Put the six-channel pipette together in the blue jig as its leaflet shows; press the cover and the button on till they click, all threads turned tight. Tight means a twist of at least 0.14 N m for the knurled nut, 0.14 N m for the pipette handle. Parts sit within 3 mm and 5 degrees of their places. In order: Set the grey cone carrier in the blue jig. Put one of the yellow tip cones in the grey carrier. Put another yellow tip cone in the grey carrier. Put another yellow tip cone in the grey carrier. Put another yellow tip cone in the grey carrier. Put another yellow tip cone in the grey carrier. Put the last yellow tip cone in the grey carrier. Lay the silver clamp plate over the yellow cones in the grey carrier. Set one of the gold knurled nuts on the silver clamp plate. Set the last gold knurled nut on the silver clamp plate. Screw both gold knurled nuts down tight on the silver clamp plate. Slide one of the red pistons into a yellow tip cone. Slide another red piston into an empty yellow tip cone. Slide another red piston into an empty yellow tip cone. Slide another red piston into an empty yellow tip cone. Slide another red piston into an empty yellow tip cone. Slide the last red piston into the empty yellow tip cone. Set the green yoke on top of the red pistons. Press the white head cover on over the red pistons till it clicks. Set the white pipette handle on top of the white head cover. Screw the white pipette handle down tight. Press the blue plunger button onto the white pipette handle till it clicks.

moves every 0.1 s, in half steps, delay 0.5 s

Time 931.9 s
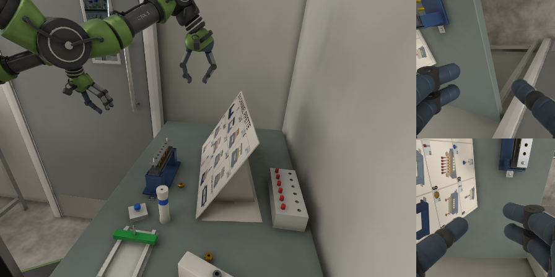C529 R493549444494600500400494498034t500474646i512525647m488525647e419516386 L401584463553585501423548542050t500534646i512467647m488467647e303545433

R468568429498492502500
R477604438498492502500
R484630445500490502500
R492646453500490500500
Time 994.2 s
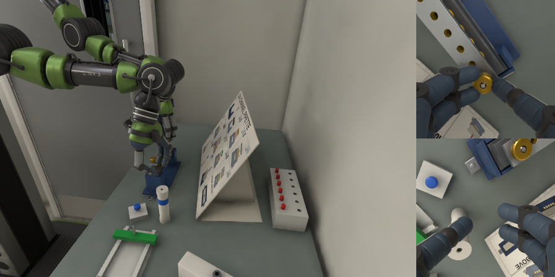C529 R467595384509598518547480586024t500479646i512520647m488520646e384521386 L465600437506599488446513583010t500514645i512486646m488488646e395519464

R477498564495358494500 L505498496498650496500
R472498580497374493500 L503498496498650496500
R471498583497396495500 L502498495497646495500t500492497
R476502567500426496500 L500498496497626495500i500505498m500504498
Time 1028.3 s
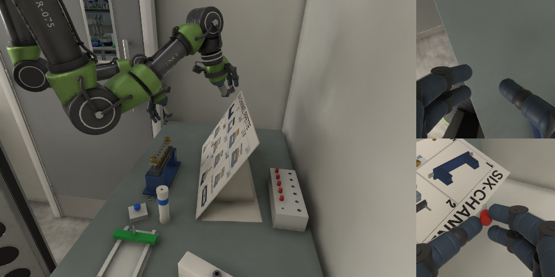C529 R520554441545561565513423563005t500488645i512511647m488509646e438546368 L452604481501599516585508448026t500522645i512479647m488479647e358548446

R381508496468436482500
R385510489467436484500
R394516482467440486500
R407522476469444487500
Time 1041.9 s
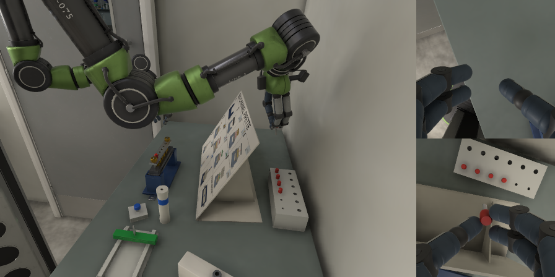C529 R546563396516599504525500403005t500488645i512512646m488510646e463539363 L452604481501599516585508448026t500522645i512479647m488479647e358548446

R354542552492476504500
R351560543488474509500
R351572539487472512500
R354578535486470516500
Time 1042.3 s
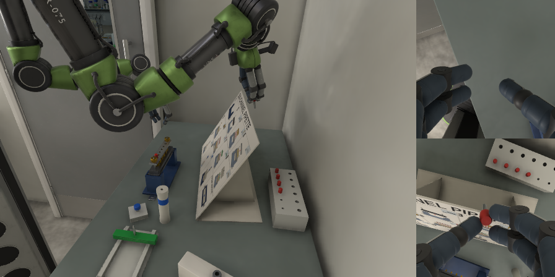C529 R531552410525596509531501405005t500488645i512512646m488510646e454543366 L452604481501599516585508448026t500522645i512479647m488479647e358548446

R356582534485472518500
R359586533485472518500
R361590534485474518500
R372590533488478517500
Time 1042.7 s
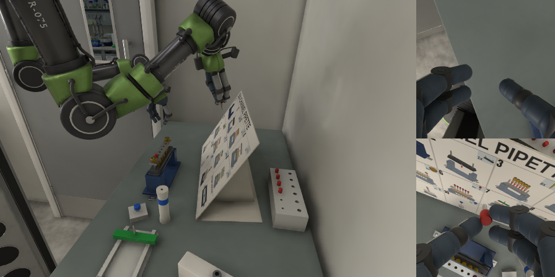C529 R507558419522597508544497410005t500488645i512512646m488510646e438547365 L452604481501599516585508448026t500522645i512479647m488479647e358548446

R387590532491482514500
R417584526494488511500
R447576517
R474556508
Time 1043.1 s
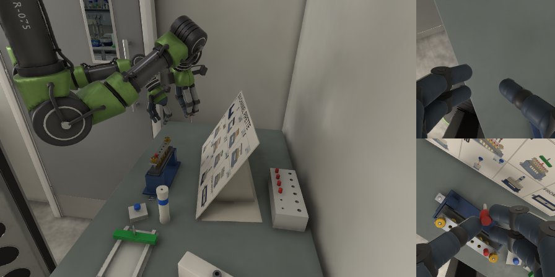C529 R484572425512599502558494419005t500488645i512512646m488510646e426548359 L452604481501599516585508448026t500522645i512479647m488479647e358548446

R489532502
hold
R498502499
hold
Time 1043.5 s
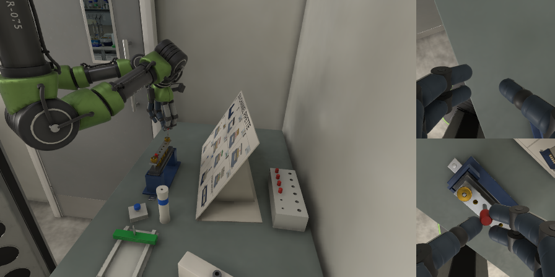C529 R466587430505600497567494426005t500488645i512512646m488510646e421548354 L452604481501599516585508448026t500522645i512479647m488479647e358548446

hold
hold
hold
R501500498
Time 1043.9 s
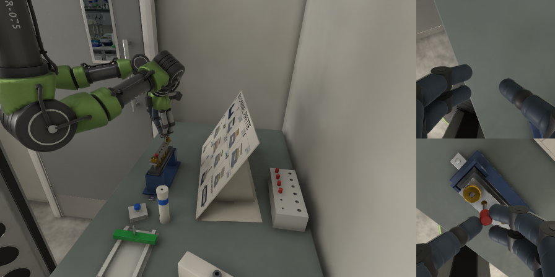C529 R464593431504600497567495426005t500488645i512512646m488510646e420548352 L452604481501599516585508448026t500522645i512479647m488479647e358548446

hold
hold
R499498497
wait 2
R496502499
R496504499
R496510499
R496514499
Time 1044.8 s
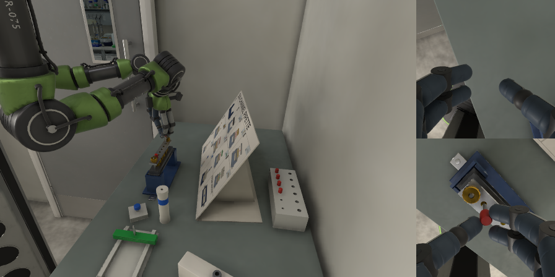C529 R464593431504600497567495426005t500488645i512512646m488510646e420548353 L452604481501599516585508448026t500522645i512479647m488479647e358548446

R497522497
R499526497
R499532497
R498532499502500501500
R498526499
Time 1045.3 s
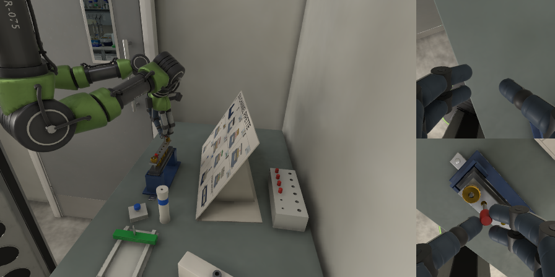C529 R464594430504600497567495426005t500488645i512512646m488510646e420548352 L452604481501599516585508448026t500522645i512479647m488479647e358548446

hold
hold
hold
hold
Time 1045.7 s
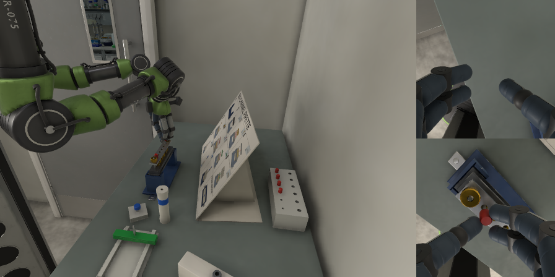C529 R464598430504600497567495426005t500488645i512512646m488510646e419548352 L452604481501599516585508448026t500522645i512479647m488479647e358548446

R499502497t500501500i500499500
Rt500499500i500501500m500501500
R499498497t500497500i500502500m500503500
R499494497t500496500i500504500m500504500
R498486499t500496500m500504500
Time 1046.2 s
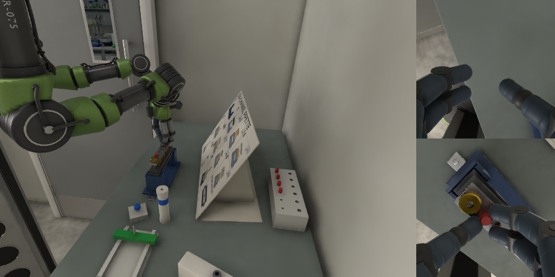C529 R464601431504600498567496426005t500488645i512512646m488510646e419548352 L452604481501599516585508448026t500522645i512479647m488479647e358548446

R498468499t500497500m500504500
R500448500t500497501m500503501
R515426499501502498500i500501500
R535414497501504498500m500502501
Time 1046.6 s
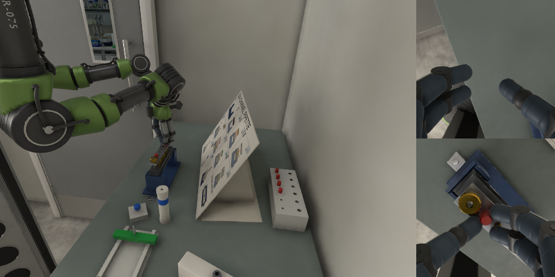C529 R464601430504600498567496426008t500487645i512513646m488511646e419548352 L452604481501599516585508448026t500522645i512479647m488479647e358548446

R572406496503508497500
R603406492506512496500
R631410489509516493500
R645416485510520491500
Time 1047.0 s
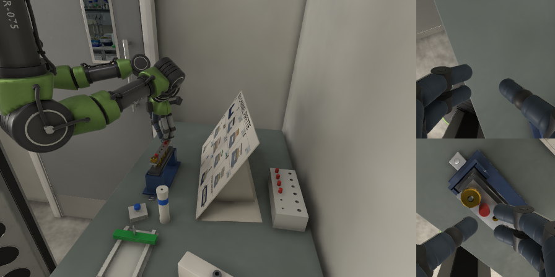C529 R464595430504600497567496426015t500483645i512516646m488515646e419548352 L452604481501599516585508448026t500522645i512479647m488479647e358548446

R653424480512522491500
R657428477512524491500
R659432471511526493500
R658434467510526495500
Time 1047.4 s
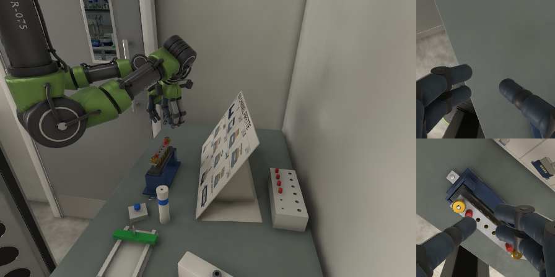C529 R476580430505600500563496423017t500482646i512517646m488516647e424548357 L452604481501599516585508448026t500522645i512479647m488479647e358548446

R658442456508526496500
R656450449507526498500
R645468439502524501500
R630488431499522504500
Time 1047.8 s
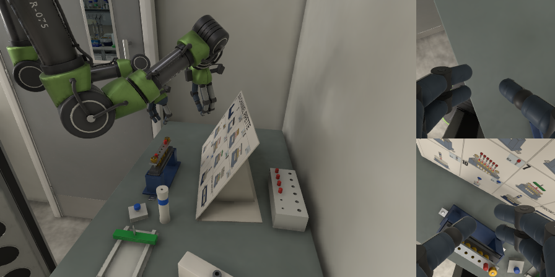C529 R502568427510599506553499415017t500482646i512517646m488517647e436547366 L452604481501599516585508448026t500522645i512479647m488479647e358548446

R609516426495518507500
R591544422492516510500
R572580417490512511500
R558608414488510511500
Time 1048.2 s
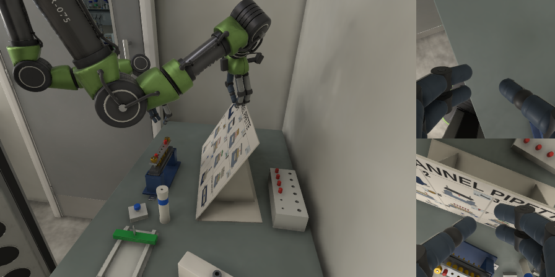C529 R528559420512599508540503408017t500482646i512517646m488517647e454542370 L452604481501599516585508448026t500522645i512479647m488479647e358548446

R541632415488506509500
R530644420489504507500
R520646426
R512638436495500502500
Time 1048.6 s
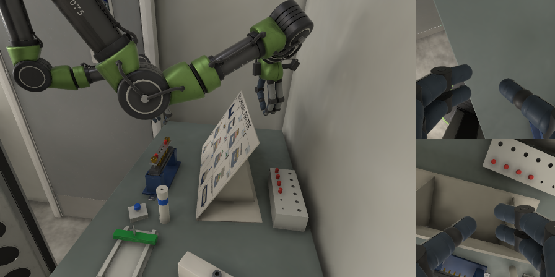C529 R547562408508600505530502405017t500482646i512517646m488517647e467537369 L452604481501599516585508448026t500522645i512479647m488479647e358548446

R507612450496500501500
R503584463
R499548478
R497522490
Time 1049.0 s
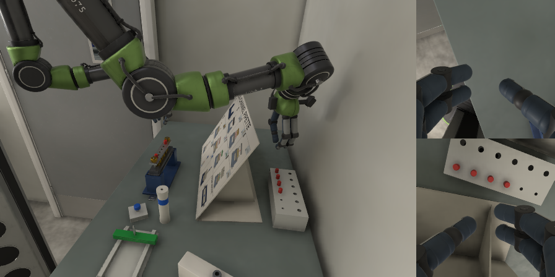C529 R554584394502600499526498403017t500482646i512517646m488517647e472535365 L452604481501599516585508448026t500522645i512479647m488479647e358548446

hold
hold
hold
hold
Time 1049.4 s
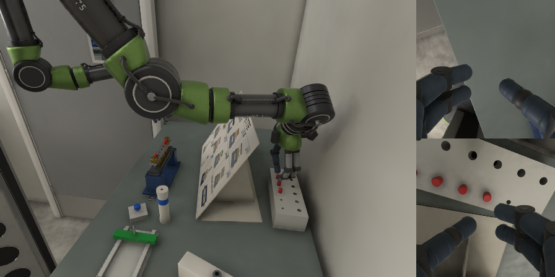C529 R556602385500600496526496404017t500482646i512517646m488517647e475533362 L452604481501599516585508448026t500522645i512479647m488479647e358548446

hold
R497498503
hold
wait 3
R498520499
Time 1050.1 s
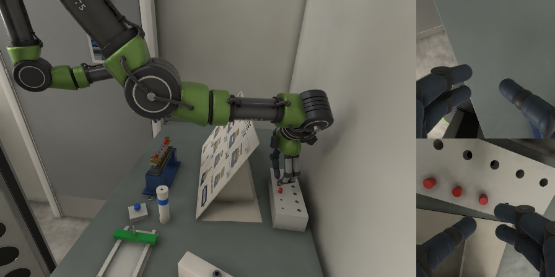C529 R556604385501600496526496404017t500482646i512517646m488517647e475533362 L452604481501599516585508448026t500522645i512479647m488479647e358548446

R501542498503500499500
R501560498
R503558499
R500540500
hold
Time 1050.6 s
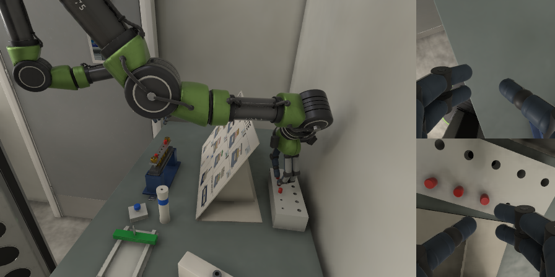C529 R556604385501600496526496404017t500482646i512517646m488517647e475533362 L452604481501599516585508448026t500522645i512479647m488479647e358548446

hold
hold
hold
Rt500499500
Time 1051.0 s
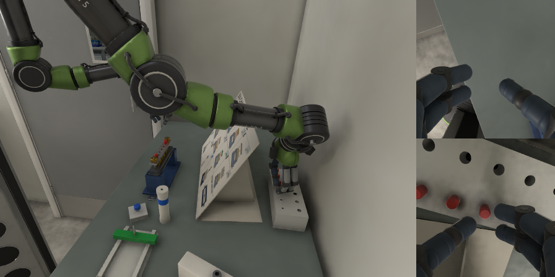C529 R556614385501600497526497404017t500482646i512517646m488517647e477531362 L452604481501599516585508448026t500522645i512479647m488479647e358548446

R498500499t500505500i500495500m500495500
R500500500
R500500500497500501500t500505500m500495500
Rt500502500i500499500m500499500
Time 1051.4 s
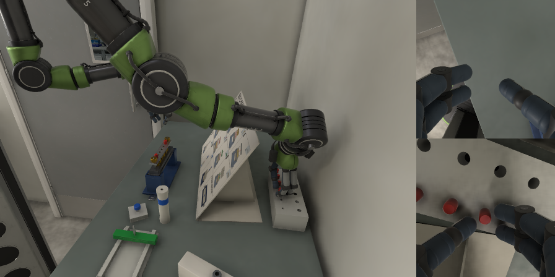C529 R556615385501600497526497403017t500482646i512517646m488517647e478531362 L452604481501599516585508448026t500522645i512479647m488479647e358548446

Rt500504498i500498499m500497499
Ri500497499
hold
Rt500502500
hold
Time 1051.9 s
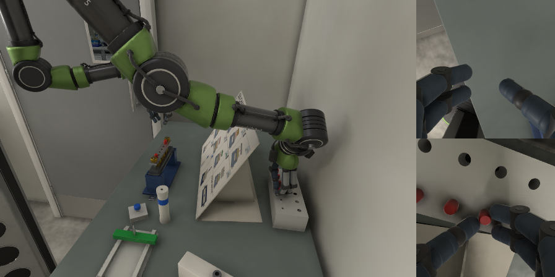C529 R557615385501600497526497404009t500486646i512512646m488512647e479530362 L452604481501599516585508448026t500522645i512479647m488479647e358548446

hold
R496476501
R497448501
R496404505501500498500
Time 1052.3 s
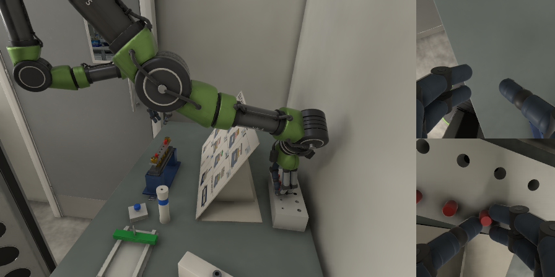C529 R557615385501600496526496404005t500488644i512512646m488510646e480530362 L453604481501599516585508448026t500522645i512479647m488479647e358548446

R493370513501500496500
R484346526504502495500
R477332541505502493500
R467330556508502490500
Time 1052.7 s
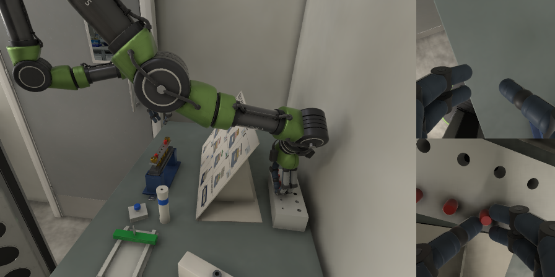C529 R557614385501600496526496404005t500488645i512512646m488510646e479530362 L452604481501599516585508448026t500522645i512479647m488479647e358548446

R459332568508500488500
R445342578510500484500
R430354584510498482500
R413378584510496482500
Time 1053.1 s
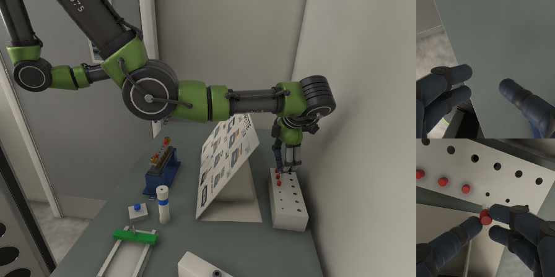C529 R556593387503600497525497403005t500488645i512512646m488510646e473534362 L452604481501599517585508448026t500522645i512479647m488479647e358548446

R402406580510492484500
R386442572507488487500
R374476564503484491500
R356512553499480496500
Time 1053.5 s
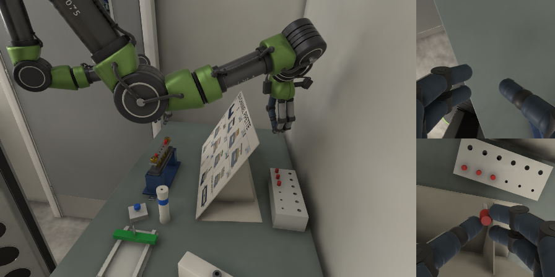C529 R550567399511599502525499403005t500488645i512512646m488510646e468537365 L452604481501599516585508448026t500522645i512479647m488479647e358548446

R345540543496476501500
R337562534492474506500
R336574527488472511500
R338580521487474512500
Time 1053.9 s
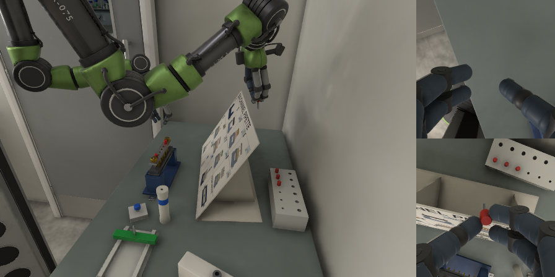C529 R534552412520598507529501404005t500488645i512512646m488510646e459541368 L452604481501599516585508448026t500522645i512479647m488479647e358548446

R340584520485474514500
R343590519484476516500
R347592520484478516500
R363594522486482514500
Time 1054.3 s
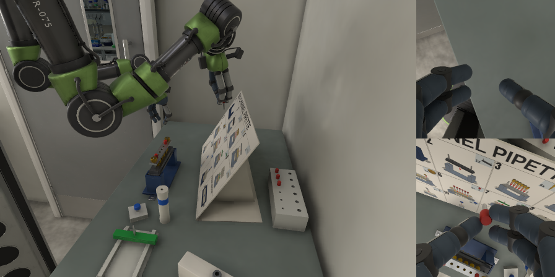C529 R509558419519598507542498409005t500488645i512512646m488510646e441546366 L452604481501599516585508448026t500522645i512479647m488479647e358548446

R385592519490486509500
R421586514495492507500
R455574507499496504500
R480550503
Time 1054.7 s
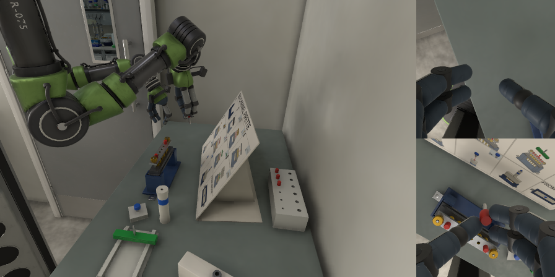C529 R482573423511599500555494417005t500488645i512512646m488510646e425548358 L452604481501599516585508448026t500522645i512479647m488479647e358548446

hold
hold
hold
hold
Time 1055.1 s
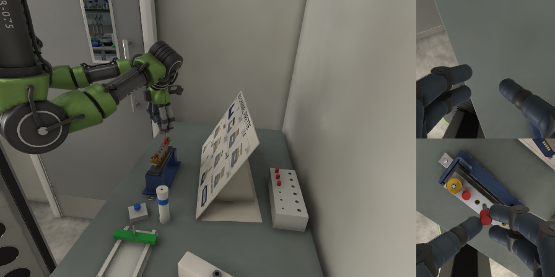C529 R464588426506600494561492421005t500488645i512512646m488510646e418548350 L452604481501599516585508448026t500522645i512479647m488479647e358548446

hold
hold
R499500497
hold
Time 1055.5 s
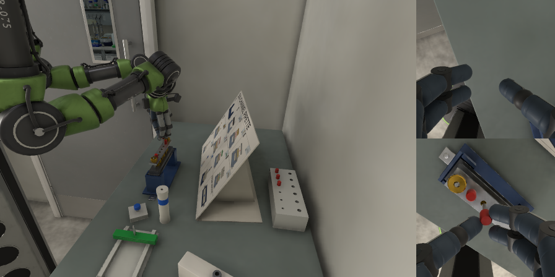C529 R463593426505600495562493422005t500488645i512512646m488510646e417548349 L452604481501599516585508448026t500522645i512479647m488479647e358548446

hold
R499502497501500503500
R499506497
R499512497501500504500
R499516497501500503500
R499522497
R498526499
R498532499
R498534499
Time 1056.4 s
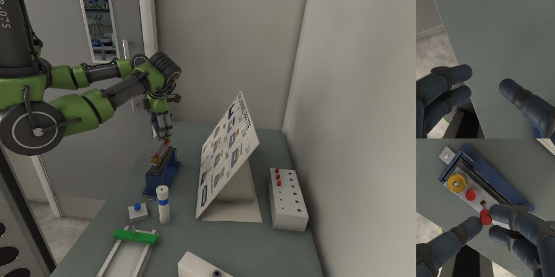C529 R463593426504600495562494422005t500488645i512512646m488510646e417548349 L452604481501599516585508448026t500522645i512479647m488479647e358548446

R498524499
hold
hold
R499502497
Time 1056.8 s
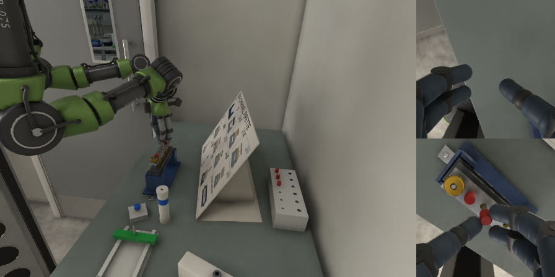C529 R463597426503600496562495422005t500488645i512512646m488510646e416547349 L452604481501599516585508448026t500522645i512479647m488479647e358548446

hold
hold
Ri500498500
R499504497t500501500i500499500
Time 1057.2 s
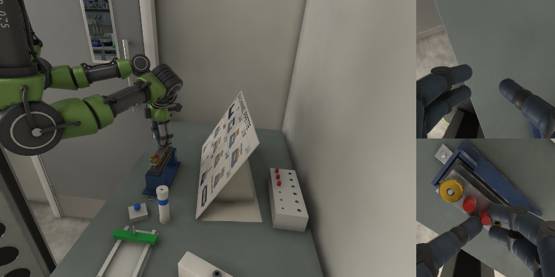C529 R463601426503600496562495422005t500489645i512512646m488510646e416547348 L452604481501599516585508448026t500522645i512479647m488479647e358548446

R499502497t500498500i500502500m500502500
R499500497t500497500i500503500m500503500
R499496497t500495500i500504499m500505500
R499488497i500503500
R498470499t500495501
R503452499m500502500
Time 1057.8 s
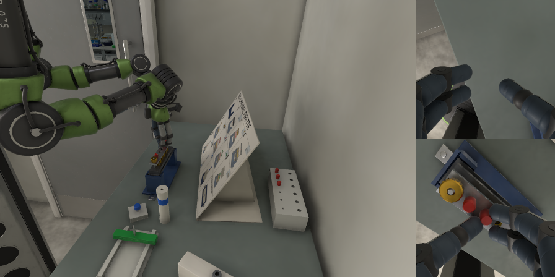C529 R463601426503600496562495422005t500489645i512512647m488510646e416547348 L452604481501599516585508448026t500522645i512479647m488479647e358548446

R517434500501500498500m500502500
R539424499501502498500m500502501
R573416498504508495500
R605412497506512494500
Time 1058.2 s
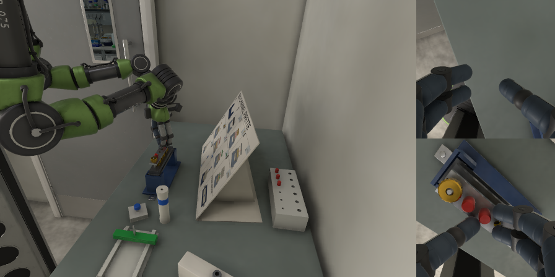C529 R463601426503600496562495422012t500485645i512516646m488514646e416547348 L452604481501599516585508448026t500522645i512479647m488479647e358548446

R632412493507516492500
R646416490507518492500
R651420487507520492500
R652422484507522492500
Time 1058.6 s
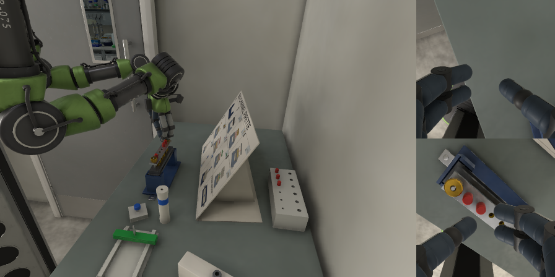C529 R465591426504600496562495421016t500483645i512516647m488516646e417548350 L452604481501599516585508448026t500522645i512479647m488479647e358548446

R653426480509522493500
R655428476509522493500
R657436470508522494500
R656444466505522498500
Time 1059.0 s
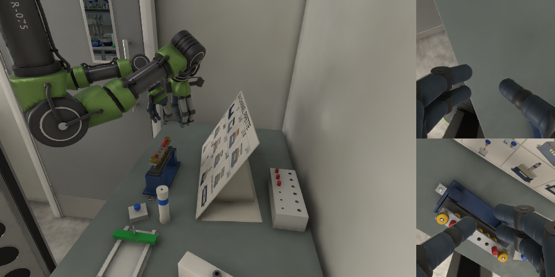C529 R485577425507600500555496417017t500482645i512516647m488517647e427548359 L452604481501599516585508448026t500522645i512479647m488479647e358548446

R649462457502520501500
R634484452501518503500
R612514446498514506500
R593540442495512507500
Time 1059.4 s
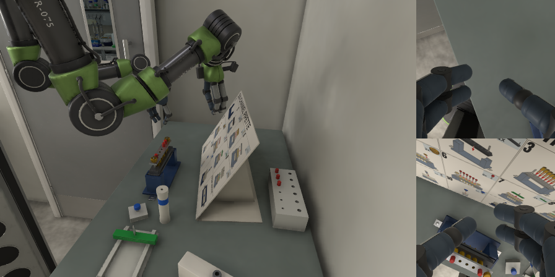C529 R511565422511599504544498410017t500482645i512516647m488517647e443546368 L452604481501599516585508448026t500522645i512479647m488479647e358548446

R573576437493510508500
R559606434492508510500
R546634436492506510500
R535646438493502508500
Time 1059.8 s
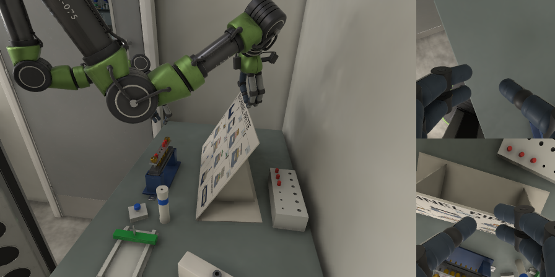C529 R536558416511599505533501406017t500482645i512516647m488517647e462539371 L452604481501599516585508448026t500522645i512479647m488479647e358548446

R524648445494500506500
R519640452495500502500
R513614464
R509586475
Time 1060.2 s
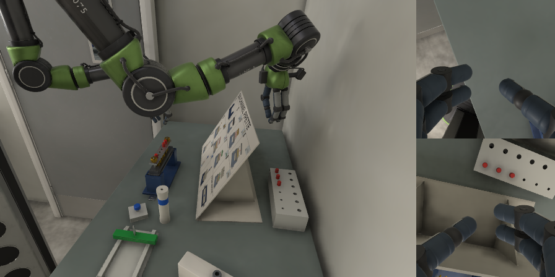C529 R550569406506600501527500404017t500482645i512516647m488517647e470535369 L452604481501599516585508448026t500522645i512479647m488479647e358548446

R505548487498500499500
R500522494
hold
hold
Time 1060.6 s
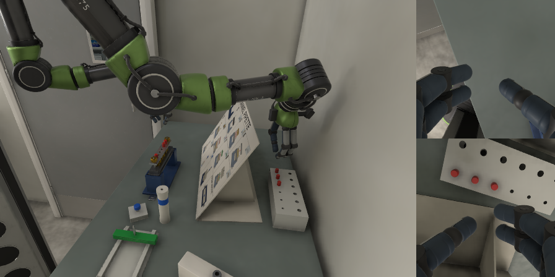C529 R556593397501600498526498404017t500482645i512516647m488517647e475533366 L452604481501599516585508448026t500522645i512479647m488479647e358548446

hold
hold
hold
R497498503
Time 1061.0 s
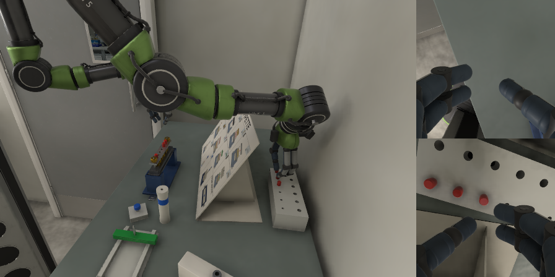C529 R557604393500600496526496404017t500482645i512516647m488517647e478531365 L452604481501599516585508448026t500522645i512479647m488479647e358548446

hold
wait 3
R498518499501500498500
R500540500
R500558500
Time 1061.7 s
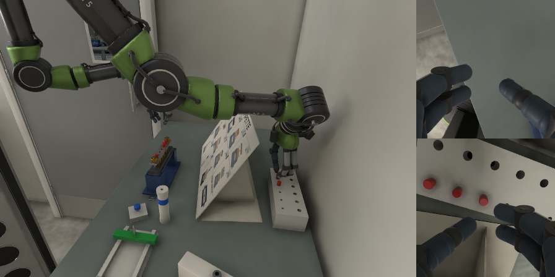C529 R557604393501600496526496404017t500482645i512516647m488517647e477531366 L452604481501599516585508448026t500522645i512479647m488479647e358548446

R500558500
R498542499
hold
hold
hold
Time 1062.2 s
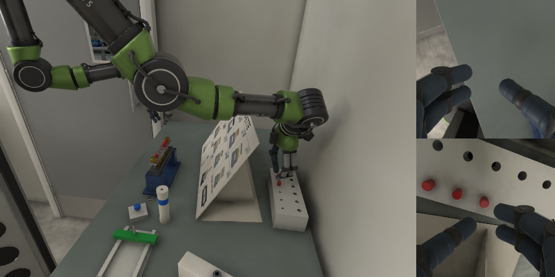C529 R557607393501600496526496404017t500482645i512516647m488517647e478531366 L452604481501599516585508448026t500522645i512479647m488479647e358548446

Rt500499500
hold
hold
Rt500503501i500496500m500495500
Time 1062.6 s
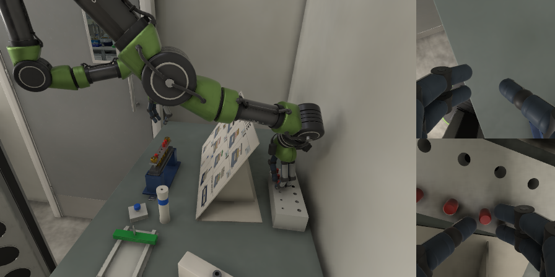C529 R558615393501600497526496404017t500483645i512516647m488517647e482528366 L453604481501599516585508448026t500522645i512479647m488479647e358548446

R497500501t500504500i500495500
Rt500504500i500495500m500494500
R498500499500502500500i500499500m500499500
Rt500504499i500498499m500497499
R499500497t500504499i500498499
